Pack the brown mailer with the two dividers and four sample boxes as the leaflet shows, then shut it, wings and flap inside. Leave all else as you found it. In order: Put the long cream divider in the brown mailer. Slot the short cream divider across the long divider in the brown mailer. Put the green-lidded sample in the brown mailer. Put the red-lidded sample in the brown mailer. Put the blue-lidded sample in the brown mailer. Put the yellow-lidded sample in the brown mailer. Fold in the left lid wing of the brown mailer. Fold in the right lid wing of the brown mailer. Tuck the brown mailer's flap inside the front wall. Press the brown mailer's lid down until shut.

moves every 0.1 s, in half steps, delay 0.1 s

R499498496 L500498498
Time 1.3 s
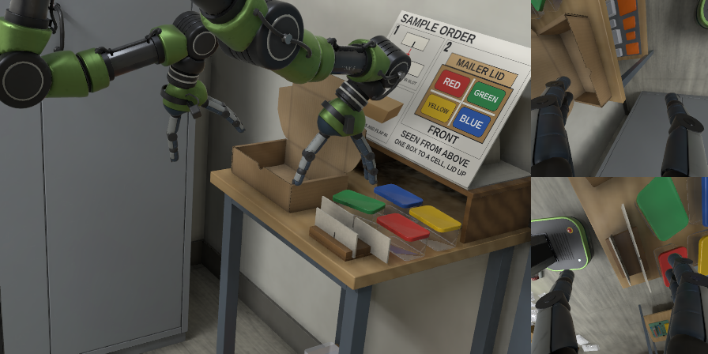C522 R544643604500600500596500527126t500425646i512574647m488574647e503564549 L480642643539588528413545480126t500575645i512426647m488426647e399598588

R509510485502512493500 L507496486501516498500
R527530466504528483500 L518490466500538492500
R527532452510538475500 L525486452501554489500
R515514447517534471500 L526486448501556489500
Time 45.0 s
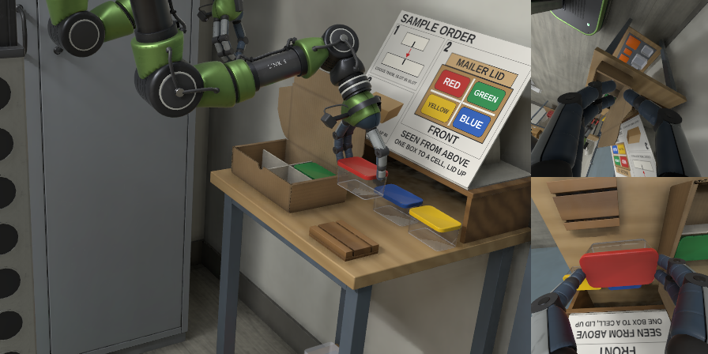C522 R557642624515598508446501584097t500443646i512557647m488557647e464600594 L490618725519591463560519578010t500514645i512487646m488487646e403600689

R419502622
R424504624
R427504628
R430502629
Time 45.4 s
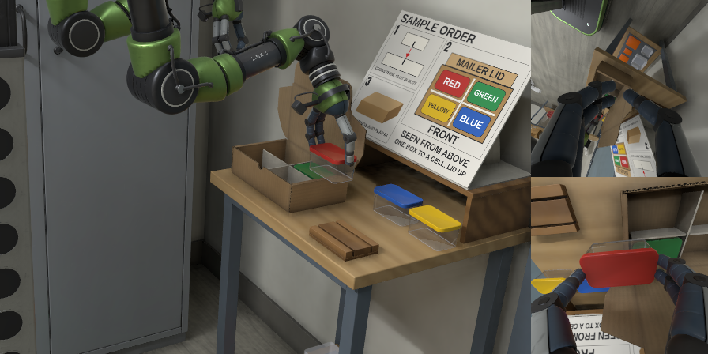C522 R545643644515598509447501585097t500443646i512557647m488557647e462600597 L490618725519591463560519578010t500514645i512487646m488487646e403600689

R430502629
R429502627
R429502627
R433502618
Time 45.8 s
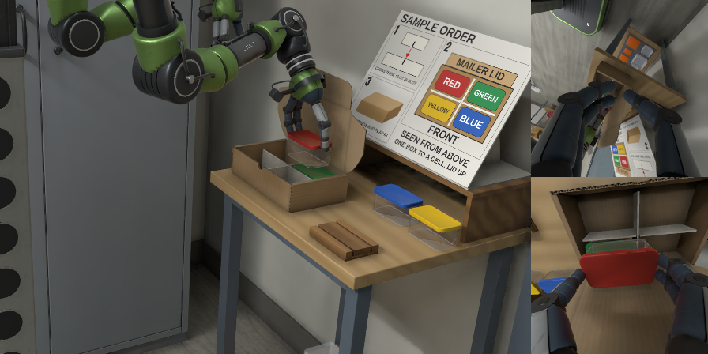C522 R534644666515598509447501585097t500443646i512557647m488557647e463598606 L490618725519591463560519578010t500514645i512487646m488487646e403600689

R440500606
R454500578
R472498544
R488500518
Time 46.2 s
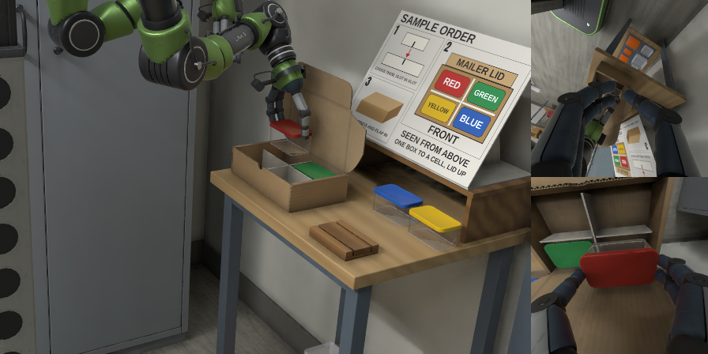C522 R525644682515598509447501585097t500443646i512557647m488557647e464595616 L490618725519591463560519578010t500514645i512487646m488487646e403600689

hold
hold
hold
hold
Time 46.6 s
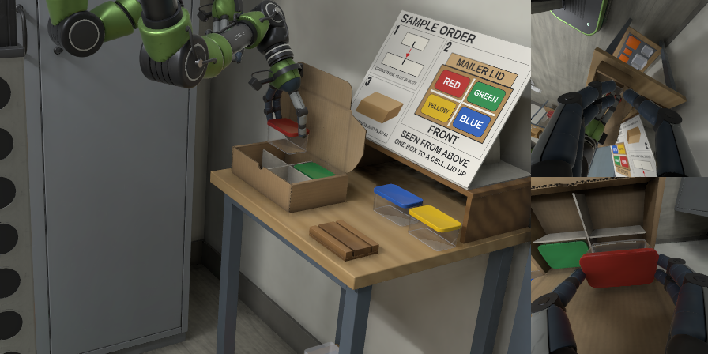C522 R524644684515598509447500585097t500443646i512557647m488557647e464594618 L490618725519591463560519578010t500514645i512487646m488487646e403600689

hold
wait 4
R504506499507500504500
R508516500513502509500
R510532499517502510500
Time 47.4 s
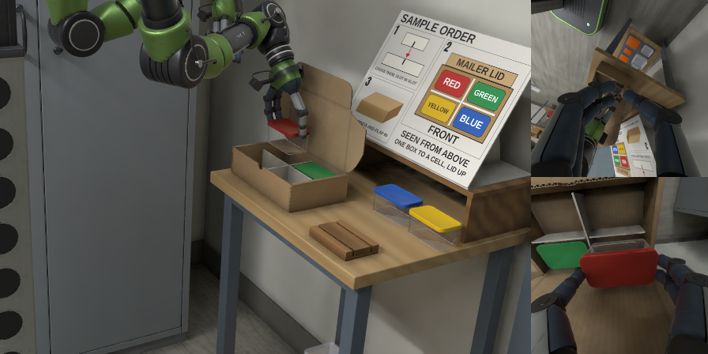C522 R524645684513598511447498585097t500443646i512557647m488557647e465594618 L490618725519591463560519578010t500514645i512487646m488487646e403600689

R508544498515502509500
R504552499512500505500
R501550498
R500542498
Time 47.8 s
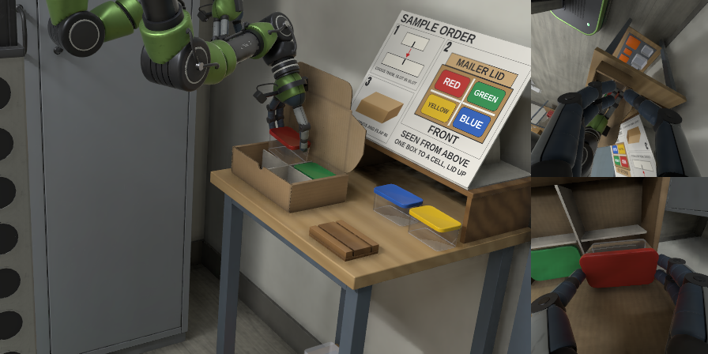C522 R526652684509598518448489585097t500443646i512557647m488557647e465595616 L490618725519591463560519578010t500514645i512487646m488487646e403600689

R500530498
hold
hold
hold
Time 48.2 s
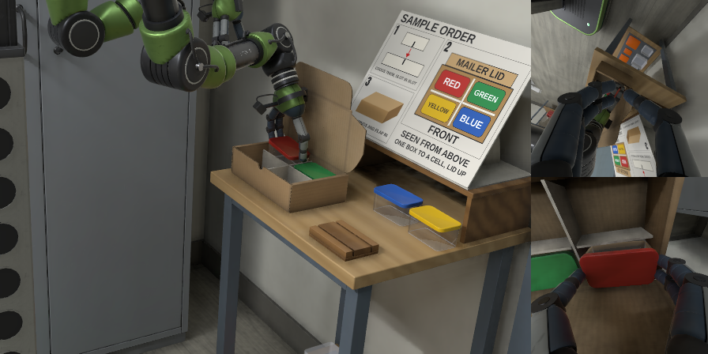C522 R526657684509598519448488584097t500443646i512557647m488557647e465595615 L490618725519591463560519578010t500514645i512487646m488487646e403600689

hold
Rt500506501i500495501m500495501
Rt500500501i500500501m500500501
Rt500498500i500501500m500501500
Rt500497500i500502500m500502500
Rt500497500i500504500m500504500
Rt500497500
Rt500497500i500502500m500502500
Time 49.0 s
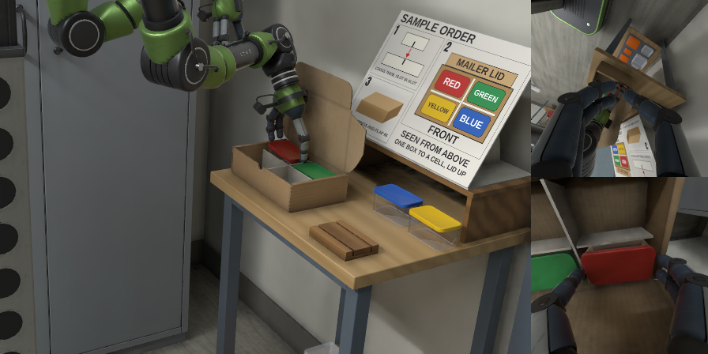C522 R526657684509598519448488584103t500440646i512560647m488560647e465595615 L490618725519591463560519578010t500514645i512487646m488487646e403600689

hold
R498492499
R498476499500500498500
R500456492496500491500
R505442480491500480500
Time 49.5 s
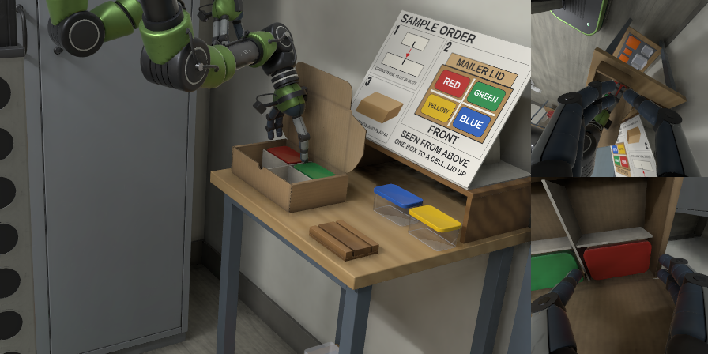C522 R526656684509598519448488584108t500437646i512562647m488562647e465595615 L490618725519591463560519578010t500514645i512487646m488487646e403600689

R518444456490500476500
R537462425491500482500
R552480398
R561492383
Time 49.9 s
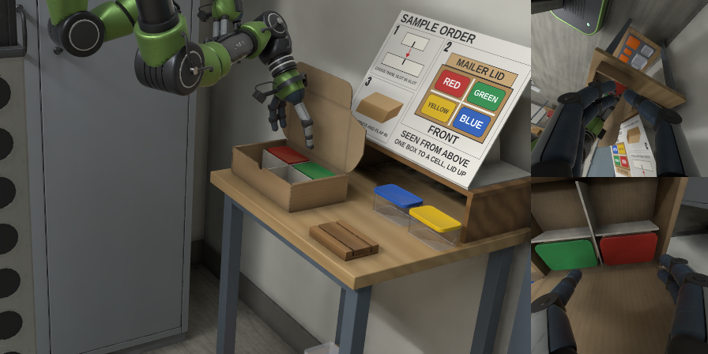C522 R528648679519597515447498585108t500437646i512562647m488562647e463597612 L490618725519591463560519578010t500514645i512487646m488487646e403600689

R562496377498500499500
R562498377498500500500
R562498377
R562498379498500500500
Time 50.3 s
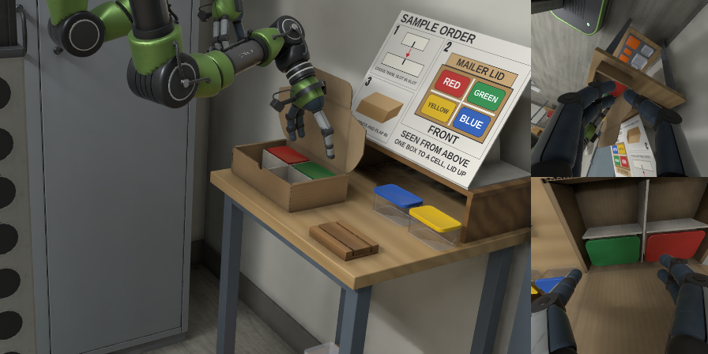C522 R538647659520597513447499585108t500437646i512562647m488562647e461599602 L490618725519591463560519578010t500514645i512487646m488487646e403600689

R562498379498500500500
R562498379498500500500
R562500377496500501500
R562498379
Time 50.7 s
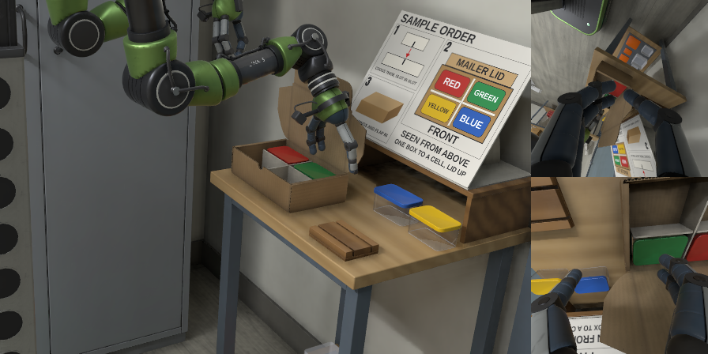C522 R549647640519597513446499584108t500437646i512562647m488562647e460600595 L490618725519591463560519578010t500514645i512487646m488487646e403600689

R572498393496500501500
R588498416
R605498457497498503500
R614498502497498503500
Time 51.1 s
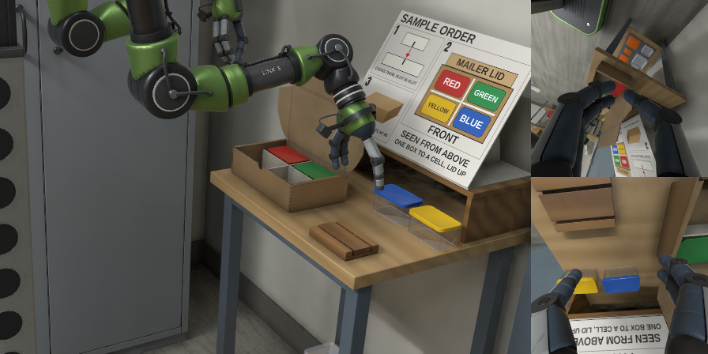C522 R560647622518598512446500584108t500437646i512562647m488562647e463600593 L490617725519591463560519578010t500514645i512487646m488487646e403600689

R609498547495498505500
R594498579493498506500
R565500595494498508500
R531500597494498508500
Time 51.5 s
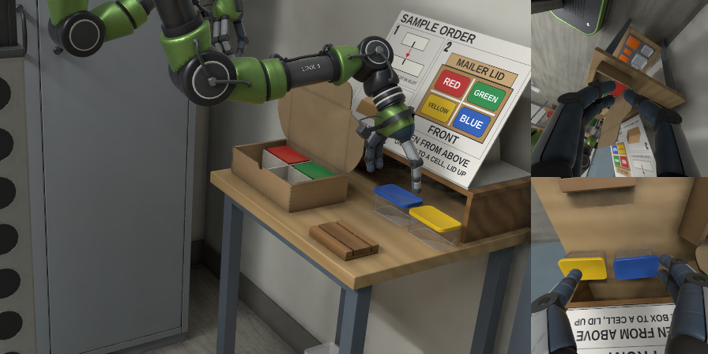C522 R578647625514599509445500584108t500437646i512562647m488562647e481594600 L490618725519591463560519578010t500514645i512487646m488487646e403600689

R505500577496498507500
R493498547
hold
hold
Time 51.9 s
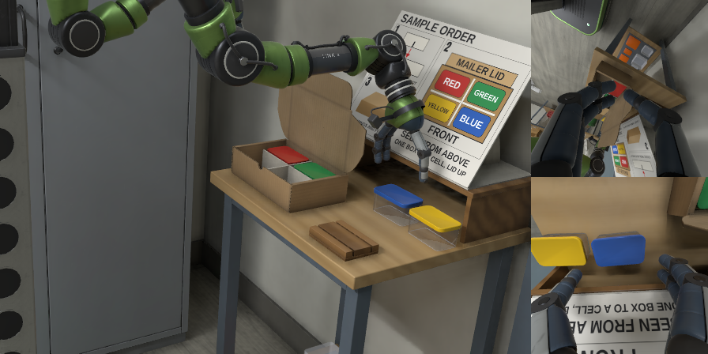C522 R582648639510599506444500583108t500437646i512562647m488562647e490588609 L490618725519591463560519578010t500514645i512487646m488487646e403600689

hold
hold
hold
hold
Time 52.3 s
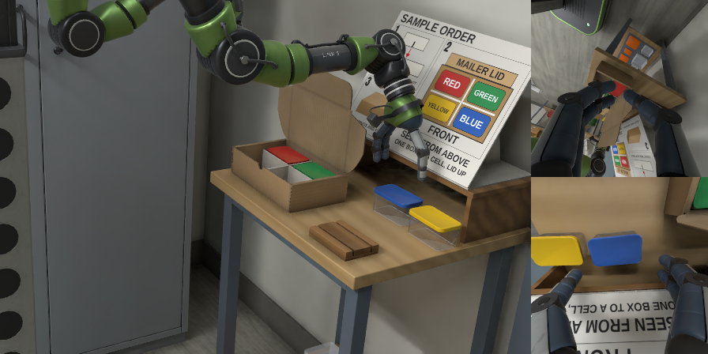C522 R582648639510599507444500583108t500437646i512562647m488562647e491587609 L490618725519591463560519578010t500514645i512487646m488487646e403600689

hold
R498514499m500501500
R498532499
R497548497500500498500
R495552497
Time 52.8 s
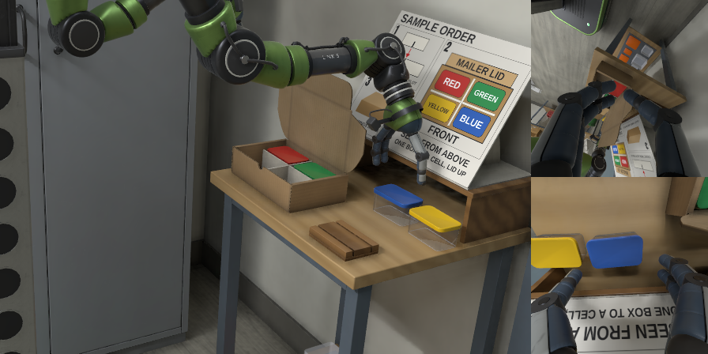C522 R582650639510599507444500583108t500437646i512562647m488562647e491587609 L490618725519591463560519578010t500514645i512487646m488487646e403600689

R495548497
R496540499
R498532499
R498524499
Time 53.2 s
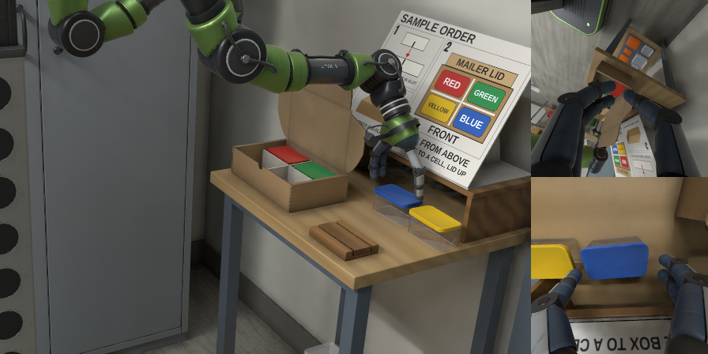C522 R582658639510599506444500583108t500437646i512562647m488563647e491587609 L490618725519591463560519578010t500514645i512487646m488487646e403600689

R498516499
hold
R497502503
R495498505
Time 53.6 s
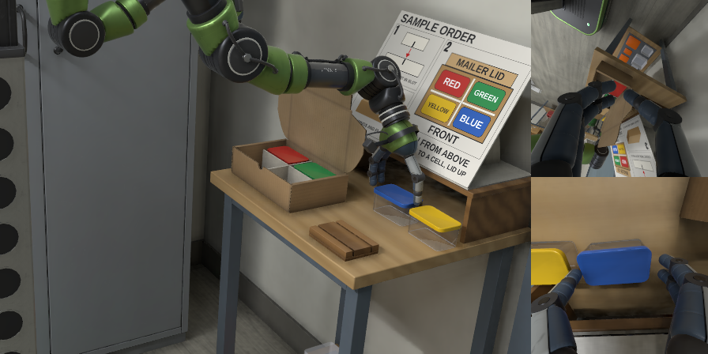C522 R582661639510599506444501583108t500437646i512562647m488563647e492587610 L490618725519591463560519578010t500514645i512487646m488487646e403600689

R494498508i500501499m500500499
R493498506
R495498503
R496496501
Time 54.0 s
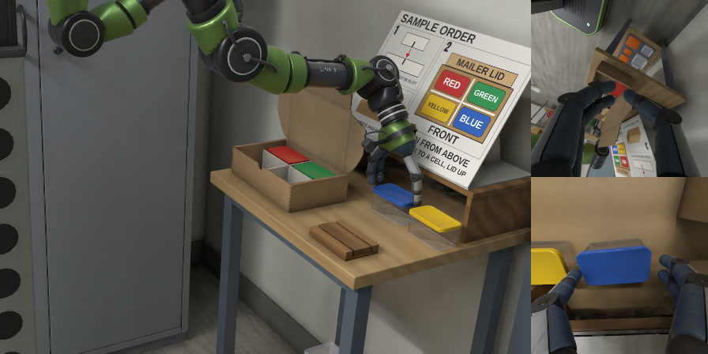C522 R581661640511599506444501583109t500436646i512562646m488562646e491586610 L490618725519591463560519578010t500514645i512487646m488487646e403600689

R501496496t500500499
R504498491
R504506491
R500512494t500500501
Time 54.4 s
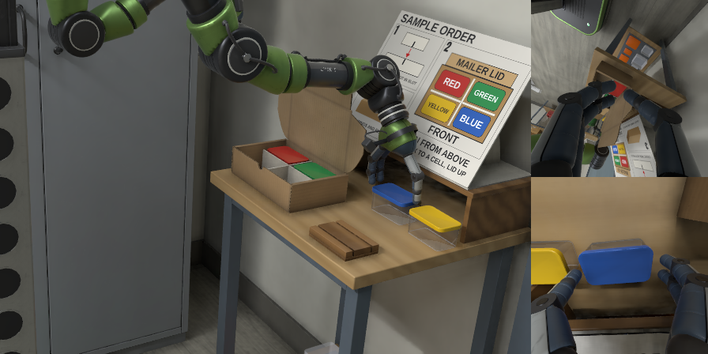C522 R581661640511599506444501583109t500437645i512563646m488562646e491587610 L490618725519591463560519578010t500514645i512487646m488487646e403600689

R500510498
hold
hold
hold
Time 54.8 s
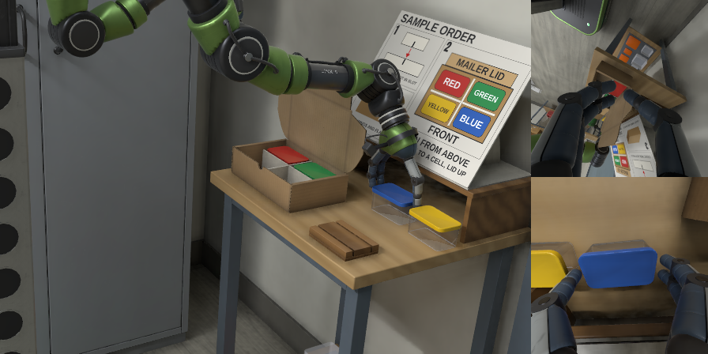C522 R582663639511599506444501583109t500437646i512563646m488562646e492586610 L490618725519591463560519578010t500514645i512487646m488487646e403600689

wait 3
Rt500507499i500491500m500491500
Rt500510499i500487500m500487500
Rt500511499i500487500m500487500
Rt500502501i500499501m500499501
Rt500507502i500497501m500497501
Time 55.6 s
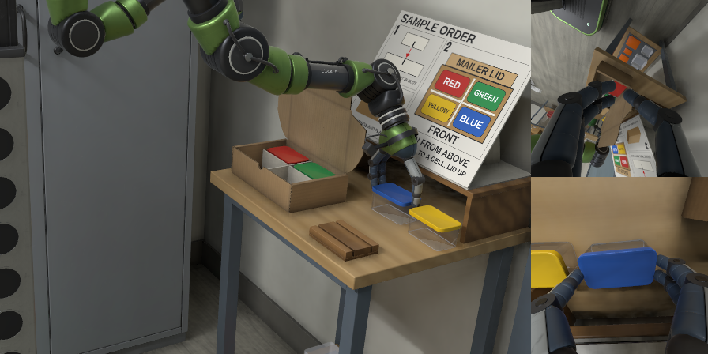C522 R582663639511599506444501583097t500441644i512555646m488555646e492586610 L490618725519591463560519578010t500514645i512487646m488487646e403600689

Rt500512502i500493501m500493501
Rt500513501i500490501m500490501
Ri500489501m500489501
R495490497
R493476496
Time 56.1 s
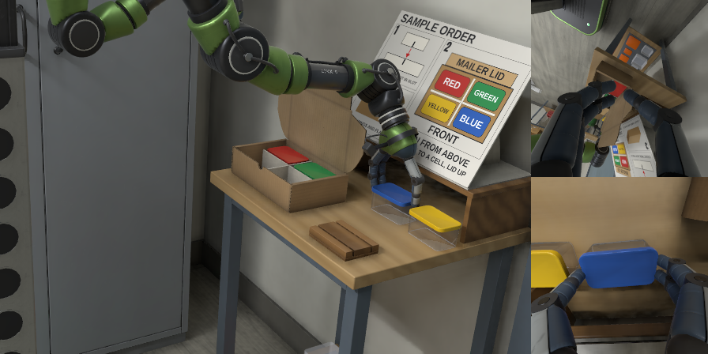C522 R582663639511599506444501583097t500443646i512557646m488557646e492586610 L490618725519591463560519578010t500514645i512487646m488487646e403600689

R488448493500502500500
R487416491
R492400477501502498500
R508402457505502495500
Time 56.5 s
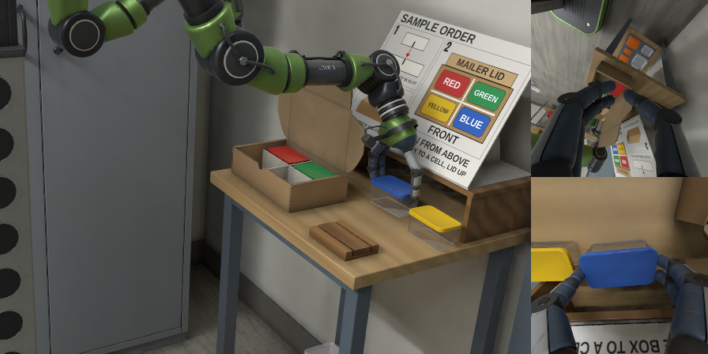C522 R580656639511599506445501583097t500443646i512556647m488556647e489588609 L490618725519591463560519578010t500514645i512487646m488487646e403600689

R496428435506502492500
R463458421506502492500
R423482416504502493500
R393494422
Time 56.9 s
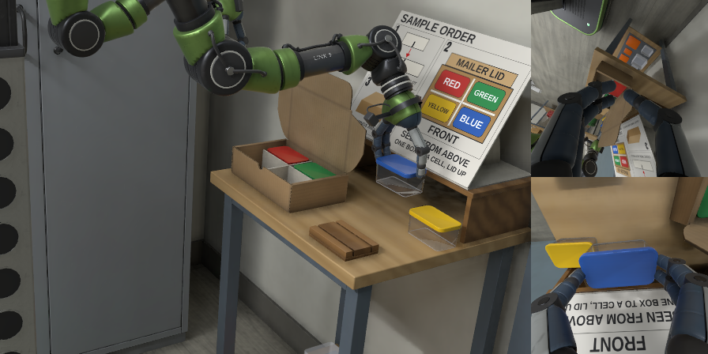C522 R580643630514599509446500584097t500443646i512556647m488556647e484592603 L490618725519591463560519578010t500514645i512487646m488487646e403600689

R380498442503502495500
R371500473503502495500
R373502514
R383502550503500497500
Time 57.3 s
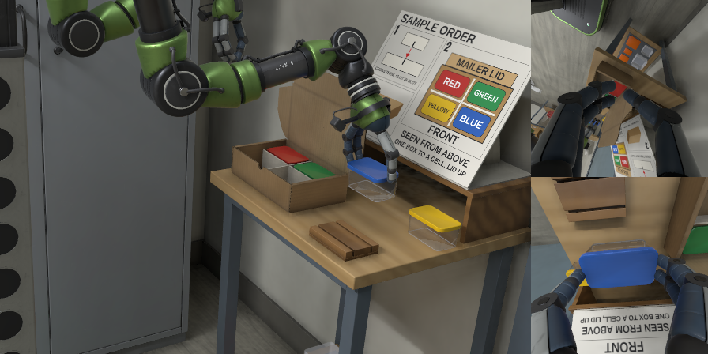C522 R562642620518598511447500585097t500443646i512556647m488556647e464600593 L490617725519591463560519578010t500514645i512487646m488487646e403600689

R392504579501500498500
R400504594503500497500
R402504601
R402504601503500497500
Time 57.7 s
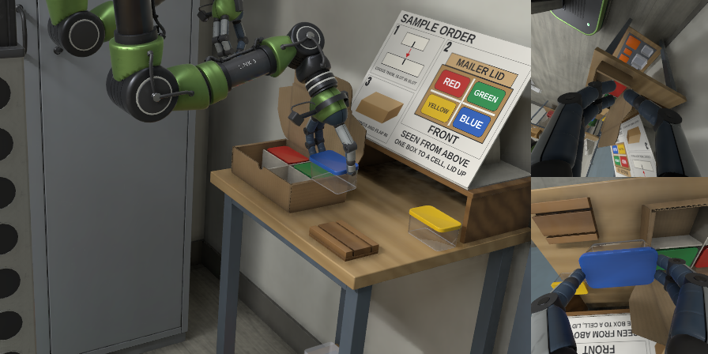C522 R544643631520597512447501585097t500443646i512556647m488556647e453602590 L490618725519591463560519578010t500514645i512487646m488487646e403600689

R409502595
R418502585
R440502563502500500500
R464502538
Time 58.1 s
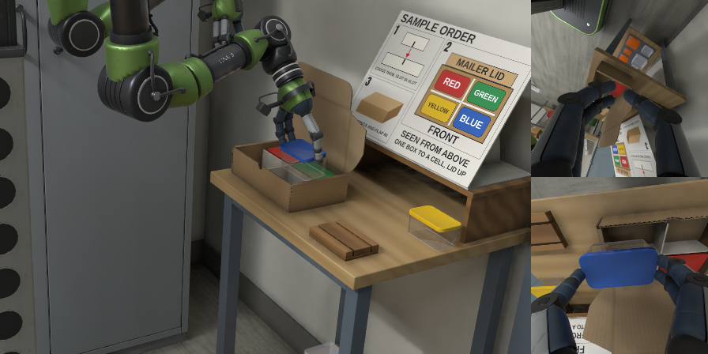C522 R529644647522597513447501585097t500443646i512556647m488556647e451602590 L490618725519591463560519578010t500514645i512487646m488487646e403600689

hold
hold
hold
hold
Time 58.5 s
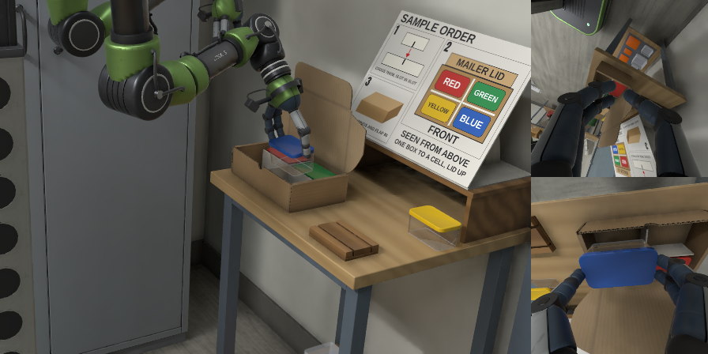C522 R525644652522597513447501585097t500443646i512556647m488556647e451602591 L490618725519591463560519578010t500514645i512487646m488487646e403600689

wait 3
R500506500493502504500
R500516502484502508500
R503530505478502512500
R503542505476502512500
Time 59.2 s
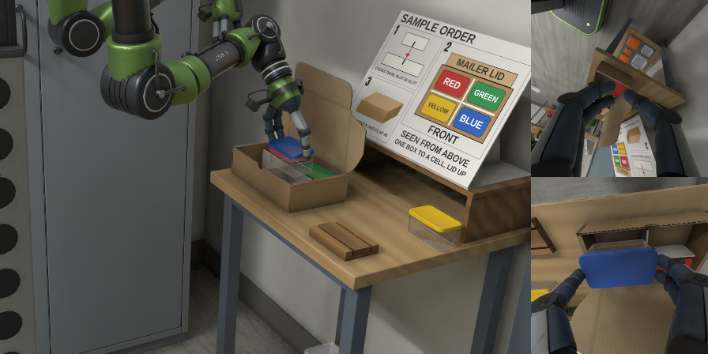C522 R525645652521597510447502585097t500443646i512556647m488556647e452601593 L490618725519591463560519578010t500514645i512487646m488487646e403600689

R503552503484500508500
R500556500
R499548496496500501500
R499534496
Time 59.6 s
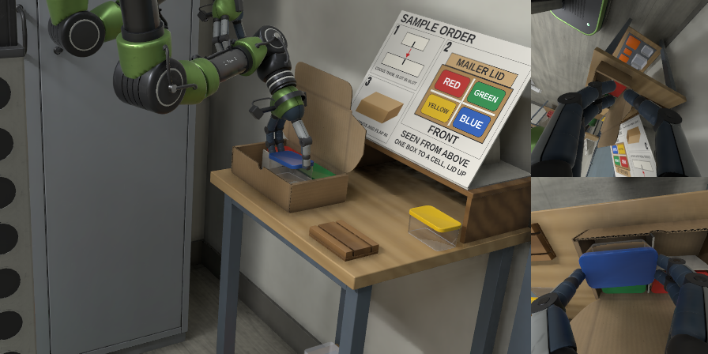C522 R525653652515599500448508585097t500443646i512556647m488556647e456600598 L490618725519591463560519578010t500514645i512487646m488487646e403600689

hold
hold
hold
R498500500
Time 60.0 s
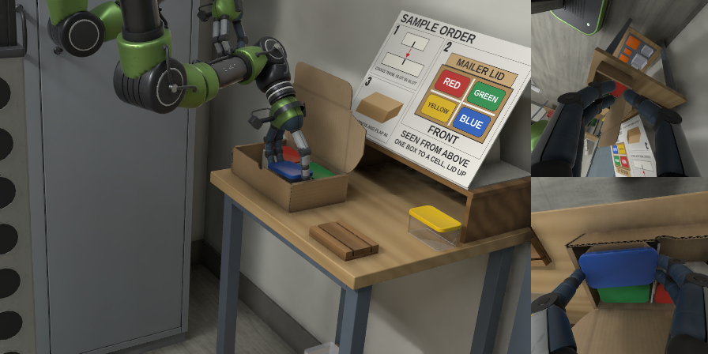C522 R525657652515599499448509585097t500443646i512556647m488556647e456600598 L490618725519591463560519578010t500514645i512487646m488487646e403600689

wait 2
Rt500506501i500495501m500495501
Rt500499500i500500501m500500501
Rt500498500i500501500m500501500
Rt500497500i500502500m500502500
Rt500497500i500504500m500504500
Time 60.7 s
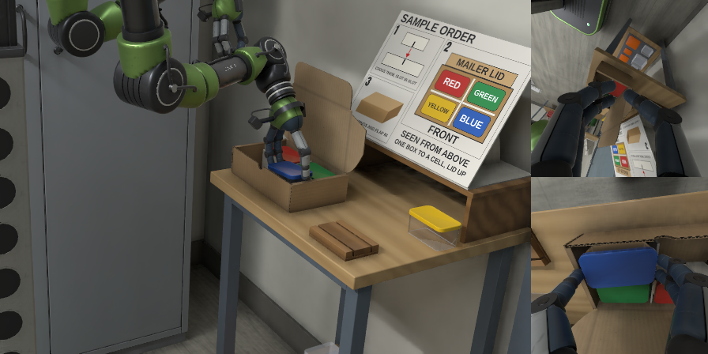C522 R525658652515599499448509585100t500441645i512558647m488558647e456600598 L490618725519591463560519578010t500514645i512487646m488487646e403600689

Rt500497500
hold
hold
R500490498502500500500
R500472498504500499500
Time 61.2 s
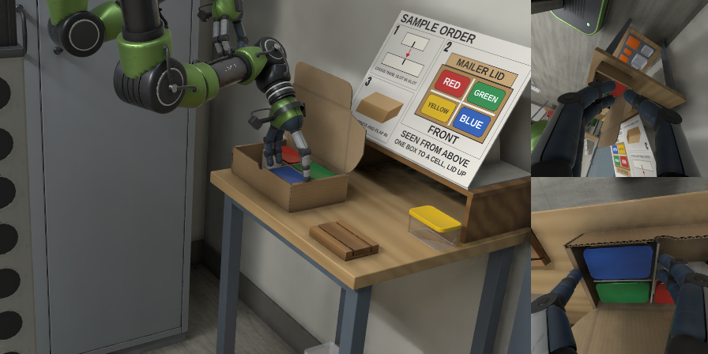C522 R525658652515599499448509585107t500437645i512561647m488561647e456600598 L490618725519591463560519578010t500514645i512487646m488487646e403600689

R504452491511500495500
R514438480522498490500
R535444458526498489500
R564460434
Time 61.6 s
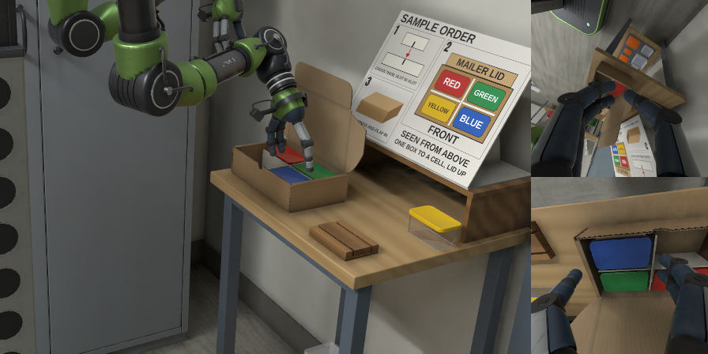C522 R527650651518598507447504585107t500437645i512561647m488561647e454601595 L490618725519591463560519578010t500514645i512487646m488487646e403600689

R587480414508500498500
R601492404
R608496405499502502500
R613498409497502503500
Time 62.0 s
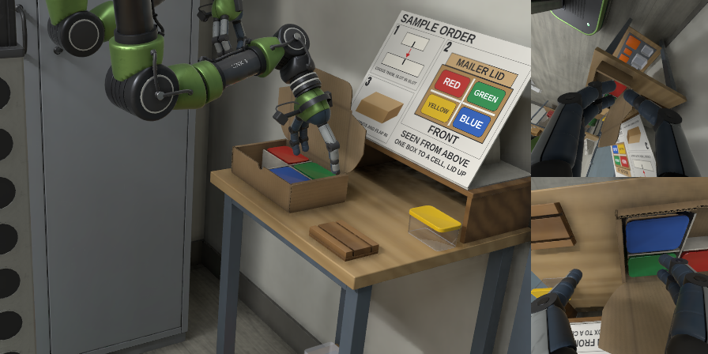C522 R541647638519597513447499585107t500437645i512561647m488561647e453601591 L490618725519591463560519578010t500514645i512487646m488487646e403600689

R620500420
R629500432496502501500
R634500443496502501500
R638500449497502503500
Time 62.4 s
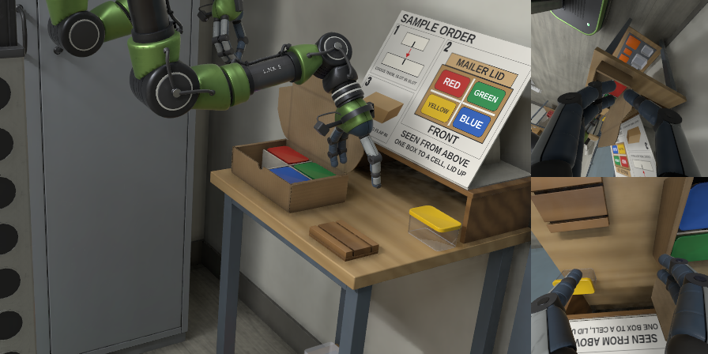C522 R560647625517598511448499585107t500437645i512561647m488561647e463600594 L490618725519591463560519578010t500514645i512487646m488487646e403600689

R638500450
R639498452498502500500
R629498457498502500500
R614498461498502500500
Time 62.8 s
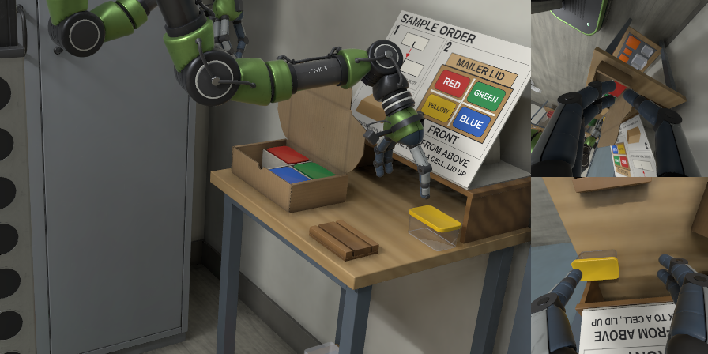C522 R583647617516598510449499586107t500437645i512561647m488561647e481594598 L490618725519591463560519578010t500514645i512487646m488487646e403600689

R585498470
R549496483
hold
hold
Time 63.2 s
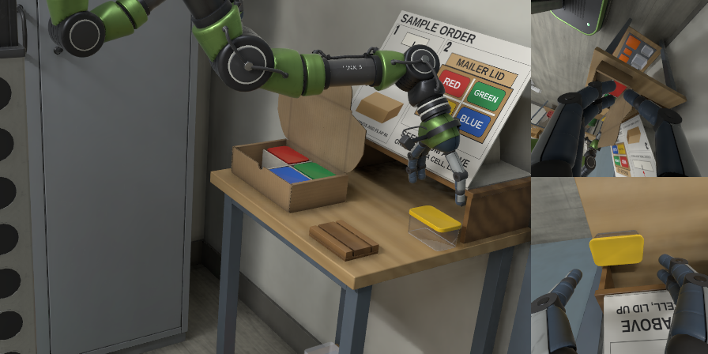C522 R597647612515598509449500586107t500437645i512561647m488561647e495587599 L490618725519591463560519578010t500514645i512487646m488487646e403600689

hold
hold
hold
hold
hold
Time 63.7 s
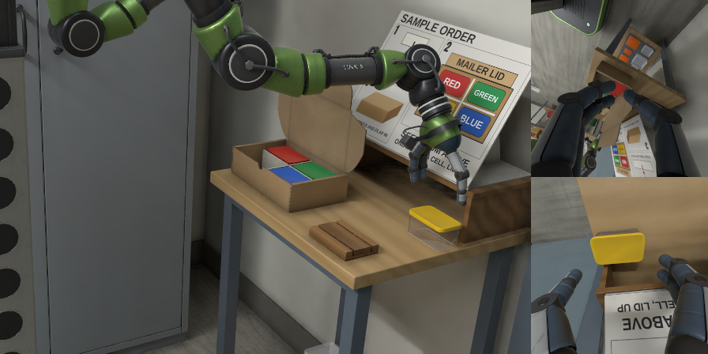C522 R597647612515598509449500586107t500437645i512561647m488561647e496587599 L490618725519591463560519578010t500514645i512487646m488487646e403600689

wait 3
R498516499t500498500i500502500m500502500
R498534499498500500500
R498554499
R498560500
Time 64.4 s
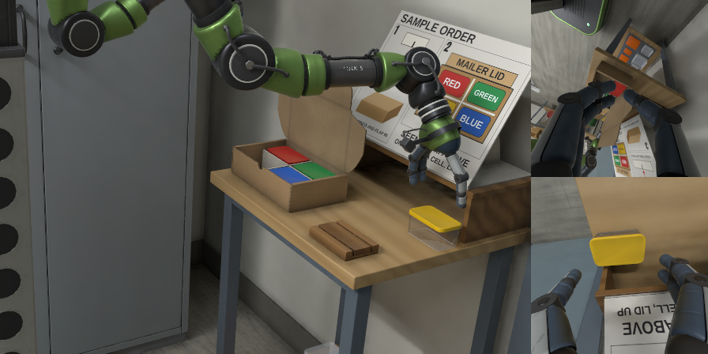C522 R597650612515598509449500586110t500436645i512563647m488563647e496586599 L490618725519591463560519578010t500514645i512487646m488487646e403600689

R498558499500502500500
R498548499
R498538499
R498528499
